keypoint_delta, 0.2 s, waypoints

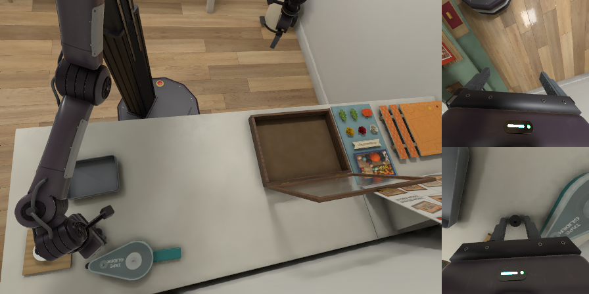R -245 761 -38, 0 100 0, 73 0 -69, 40. L 379 729 785, 0 100 0, 31 0 95, 110. Base. Camera 777, 16 94 31, 98 -17 0

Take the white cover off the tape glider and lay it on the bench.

R501489500484499515516499484 L500500500500500500500500500 B500500500
